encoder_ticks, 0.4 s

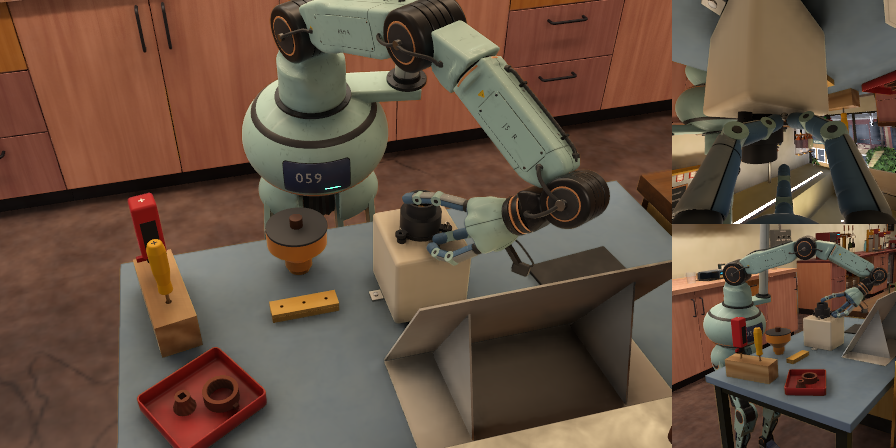R joints -32 61 52 -24 110 100, 435 192 159, -44 -67 -60, 56 -73 40, 54, tips 0 -10 147, 12 6 147, -71 41 147. Torso joints 261. Base. Camera 1325 11 886, -79 2 -61, 4 100 -3
1683,2737,2643,1776,3300,3184,54,0,-10,147,12,6,147,-71,41,147,261,0,0,2048

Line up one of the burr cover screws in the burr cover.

1683,2732,2644,1776,3304,3183,54,0,-11,147,10,6,147,-71,41,147,261,0,0,2048
